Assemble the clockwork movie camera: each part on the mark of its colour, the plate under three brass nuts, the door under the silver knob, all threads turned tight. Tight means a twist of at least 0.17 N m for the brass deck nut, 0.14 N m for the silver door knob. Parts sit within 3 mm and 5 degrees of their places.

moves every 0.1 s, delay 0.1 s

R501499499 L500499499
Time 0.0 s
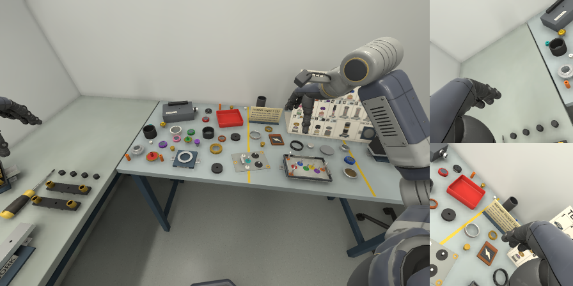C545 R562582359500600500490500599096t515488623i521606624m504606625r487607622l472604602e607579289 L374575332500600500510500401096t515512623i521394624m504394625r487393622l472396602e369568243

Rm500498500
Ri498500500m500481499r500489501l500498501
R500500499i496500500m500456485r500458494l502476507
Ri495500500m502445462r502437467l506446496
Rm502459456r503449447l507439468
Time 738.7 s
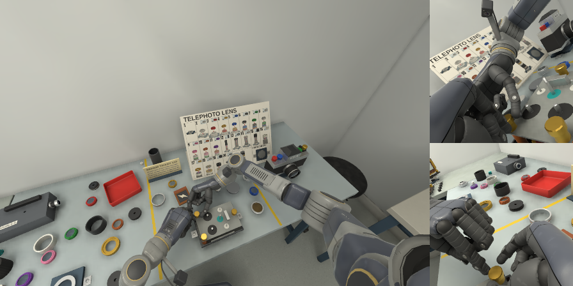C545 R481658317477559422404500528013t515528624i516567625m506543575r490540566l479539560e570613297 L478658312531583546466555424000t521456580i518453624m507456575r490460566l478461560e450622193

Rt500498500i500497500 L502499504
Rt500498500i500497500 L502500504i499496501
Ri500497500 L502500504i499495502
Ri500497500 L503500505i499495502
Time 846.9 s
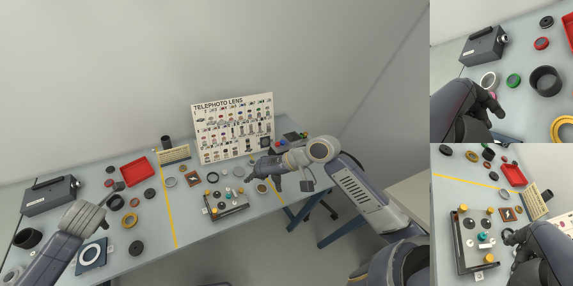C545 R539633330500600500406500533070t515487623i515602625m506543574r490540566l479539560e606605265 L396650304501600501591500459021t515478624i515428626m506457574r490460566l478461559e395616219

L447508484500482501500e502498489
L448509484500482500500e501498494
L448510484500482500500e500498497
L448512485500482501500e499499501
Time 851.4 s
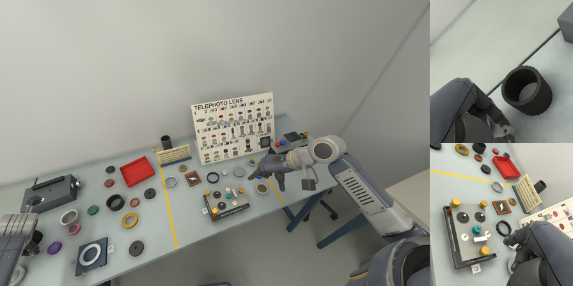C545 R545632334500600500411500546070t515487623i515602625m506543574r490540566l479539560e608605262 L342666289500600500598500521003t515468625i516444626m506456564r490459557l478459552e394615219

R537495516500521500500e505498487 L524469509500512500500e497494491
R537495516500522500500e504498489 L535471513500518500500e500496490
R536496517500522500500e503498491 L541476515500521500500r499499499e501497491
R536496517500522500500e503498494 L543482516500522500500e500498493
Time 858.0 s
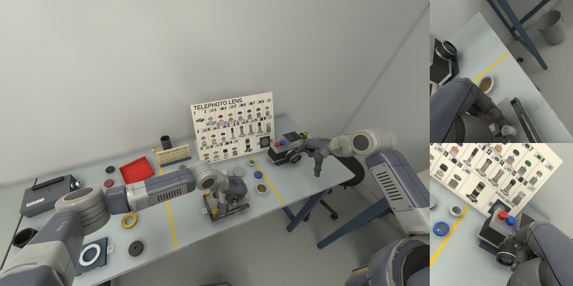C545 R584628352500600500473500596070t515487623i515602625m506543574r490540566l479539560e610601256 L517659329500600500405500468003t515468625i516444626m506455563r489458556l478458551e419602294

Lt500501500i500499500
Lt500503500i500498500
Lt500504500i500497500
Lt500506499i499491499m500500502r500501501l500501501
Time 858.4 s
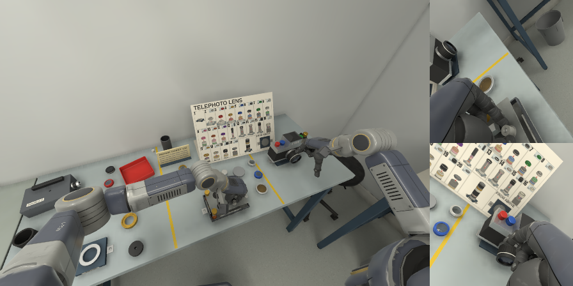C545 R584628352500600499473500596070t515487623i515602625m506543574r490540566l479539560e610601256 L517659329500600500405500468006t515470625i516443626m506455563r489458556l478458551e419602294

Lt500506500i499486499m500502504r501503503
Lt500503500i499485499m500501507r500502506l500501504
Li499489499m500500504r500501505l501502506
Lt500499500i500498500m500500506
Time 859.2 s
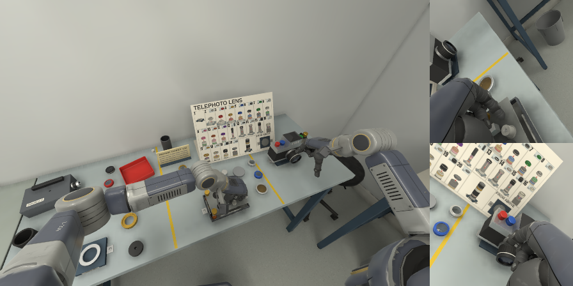C545 R584628352500600499473500596070t515487623i515602625m506543574r490540566l479539560e610601256 L517659329500600500405500468017t515475625i515429626m506457573r490460563l478460558e420602294

L499481499r500500502l501500501e498489507
L499474499
L500470499
L499470499
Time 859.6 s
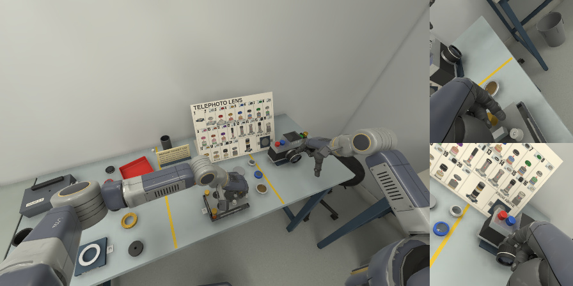C545 R584628352500600499473500596070t515487623i515602625m506543574r490540566l479539560e610601256 L517651329500600500405500468016t515475625i515431626m506457574r490460565l479460559e418598296

L499475499
L499487499
hold
hold
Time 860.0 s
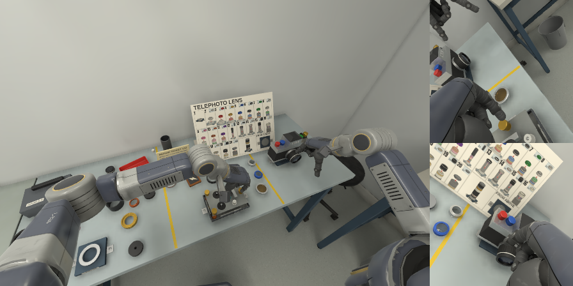C545 R584628352500600499473500596070t515487623i515602625m506543574r490540566l479539560e610601256 L517641329500600500405500468016t515475625i515431626m506457574r490460566l479460559e418594298

hold
B506502501
B517506502
L498500501 B529509502
B536511503
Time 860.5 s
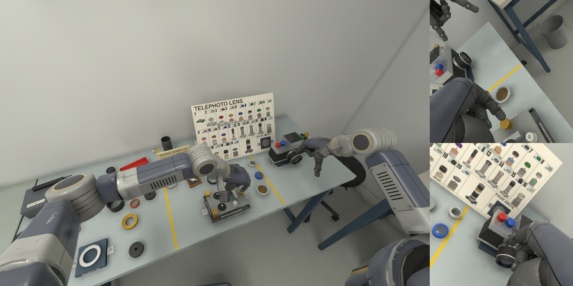C544 R584627353499600500473500596070t515487623i515602625m506543574r490540566l479539560e608601261 L517641330500600501405500469016t515475625i515431626m506457574r490460566l479460559e416594303

B535511504
B526509503
B512504501
hold
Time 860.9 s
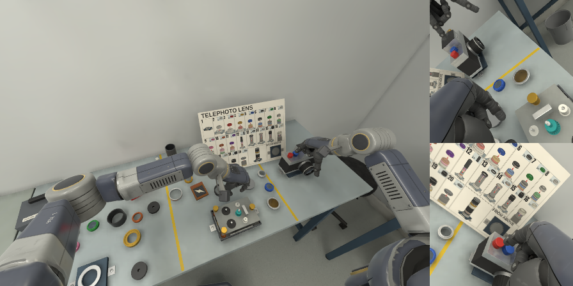C545 R584628351500600499472501596070t515487623i515602625m506543574r490540566l479539560e612601253 L518642327500600499405500468016t515475625i515431626m506457574r490460566l479460559e419593295

hold
hold
hold
hold
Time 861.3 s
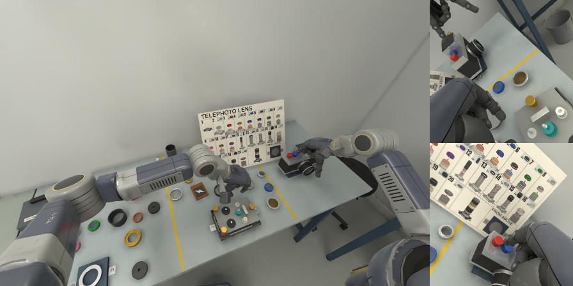C544 R584627352499600500473500596070t515487623i515602625m506543574r490540566l479539560e610601258 L517641329500600501405500469016t515475625i515431626m506457574r490460566l479460559e417594300

hold
hold
hold
hold
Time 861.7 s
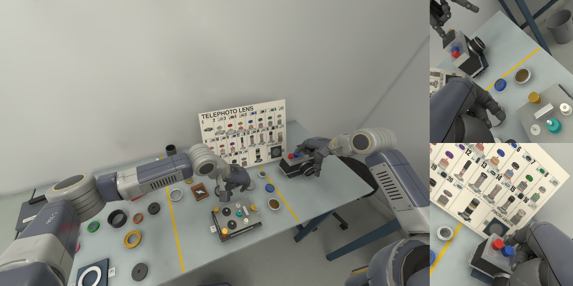C545 R584628352500600499473501596070t515487623i515602625m506543574r490540566l479539560e611601255 L517642328500600500405500468016t515475625i515431626m506457574r490460566l479460559e418594298

L492499504500494500500t500502500i500499500
L482499511499488499500t500504500i500497500
L473499517498482499500
L467499521498476499500
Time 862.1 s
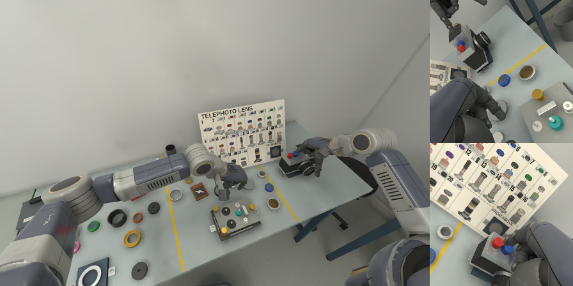C545 R584628352500600499473500596070t515487623i515602625m506543574r490540566l479539560e610601256 L512641332501600499410500457020t515477625i515429626m506457574r490460566l479460559e413595296

L464498521498474498500
L464498521498474498500e483503488
L464498522498474498500
L465499522499474498500
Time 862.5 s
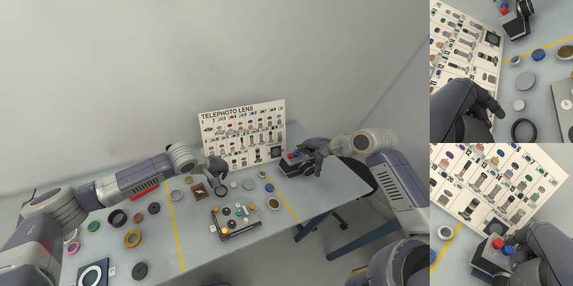C545 R584628352500600500473500596070t515487623i515602625m506543574r490540566l479539560e611601256 L497641342504600496433500425022t515479625i515428626m506457574r490460566l479460559e406597290

L464499522499474498500
L464498522499474498500
L464498522499474498500e495502494
L464499521499474498500e496501496
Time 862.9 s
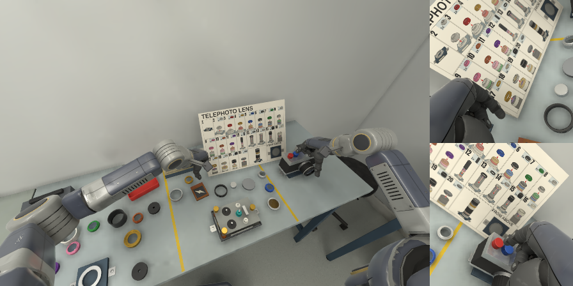C545 R584628352500600499473500596070t515487623i515602625m506543574r490540566l479539560e611601256 L482640353510599497468500405022t515479625i515428626m506457574r490460566l479460559e403600285

L464499522500474498500e498502497
L465499522500474498500
L464498521500474498500
L464498521501474498500
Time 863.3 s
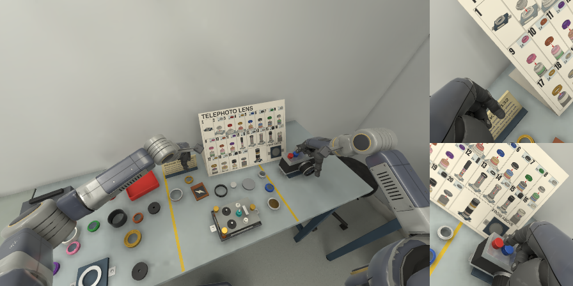C545 R584628352500600499473500596070t515487623i515602625m506543574r490540566l479539560e611601256 L467640363514599501508500400022t515479625i515428626m506457574r490460566l479460559e402601284

L465498521501474498500
L466499521501475498500e504497506
L465499521502475498500e505495508
L464498521502474498500e507494510
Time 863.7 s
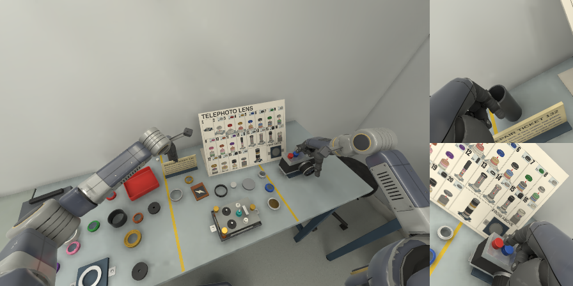C545 R584628352500600500473500596070t515487623i515602625m506543574r490540566l479539560e611601256 L451640373516598508545500411022t515479625i515428626m506457574r490460566l479460559e404601286

L465498521502474498500
L466498520502474498500
L469498519502476499500
L471499517502478499500
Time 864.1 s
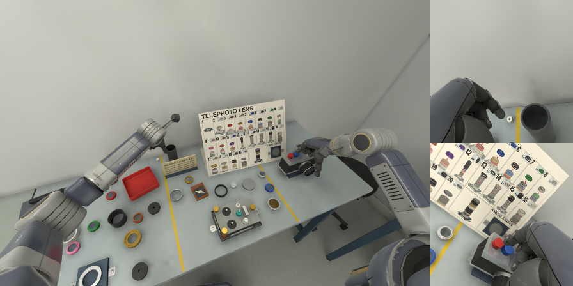C545 R584628352500600500473500596070t515487623i515602625m506543574r490540566l479539560e611601256 L436639383514598516577499436022t515479625i515428626m506457574r490460566l479460559e409598291

L473499516502480499500
L475502515502481500500
L484520509501488500500e513496509
L494539502e510507501
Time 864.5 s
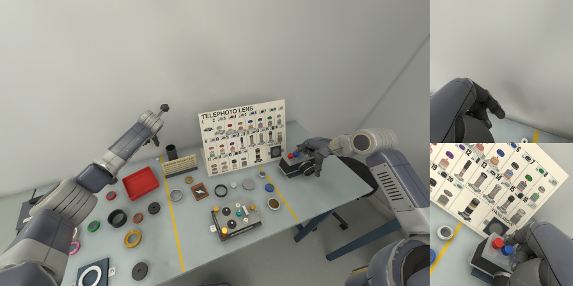C545 R584628352500600500473500596070t515487623i515602625m506543574r490540566l479539560e611601256 L425640391510597522592500461022t515479625i515428626m506457574r490460566l479460559e414595296

L499548498e512513498
L500546498
L500538498
L500528498
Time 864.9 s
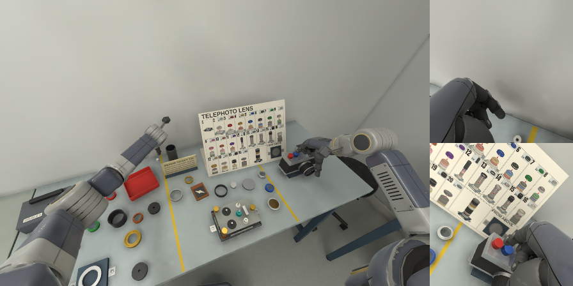C545 R584628352500600500473500596070t515487623i515602625m506543574r490540566l479539560e611601256 L425661391510597522592500462022t515479625i515428626m506457574r490460566l479460559e420600295

L499514499
hold
hold
hold
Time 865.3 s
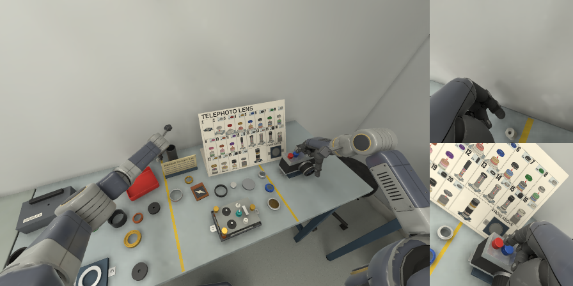C545 R584628352500600499473500596070t515487623i515602625m506543574r490540566l479539560e611601256 L424666391510597522592500462022t515479625i515428626m506457574r490460566l479460559e421601295

L498509499t500494500i500506500
L498518500t500493500
L499513499i500507500
Lt500494500i500507500
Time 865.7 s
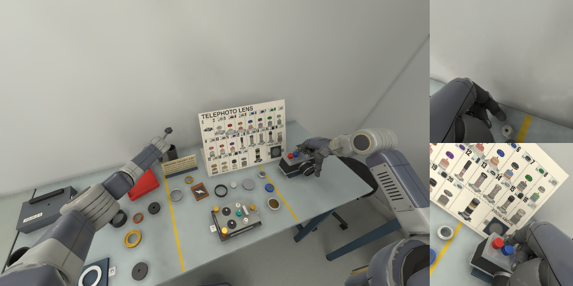C545 R584628352500600499473500596070t515487623i515602625m506543574r490540566l479539560e611601256 L424672392510597522592500462013t515473625i515434626m506457574r490460566l479460559e424602295

Lt500495500i500507500
L499499498t500495500i501507500
Lt500495500i501507500
Lt500495500i501507500
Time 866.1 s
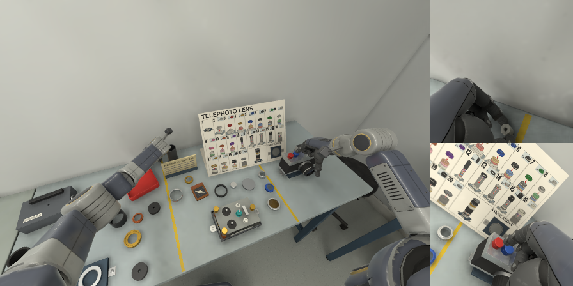C545 R584628352500600500473500596070t515487623i515602625m506543574r490540566l479539560e611601256 L424671392510597522592500462004t515467625i516441626m506457574r490460566l479460559e424602295

Lt500497499i500505498
Lt500493497i501508496m500500498r500499499l500500499
Lt501490497i502509496m500500497r500500497l500500497
Lt501490497m500500497
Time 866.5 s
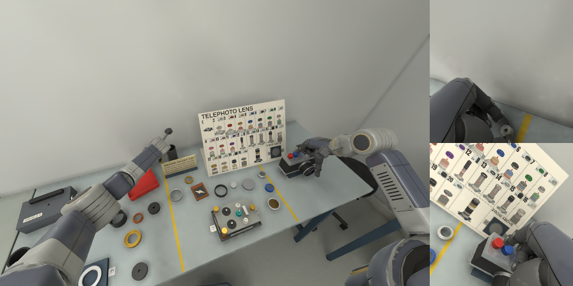C545 R584628352500600499473500596070t515487623i515602625m506543574r490540566l479539560e611601256 L424672392510597522592500462002t515467624i516443625m506456572r490460564l479460558e424602295

Lt501489497i501509497m500500497r500500497
Lt501490497i501510497m500500497r500500497l501499498
hold
Lm500500497r500500497l501499498
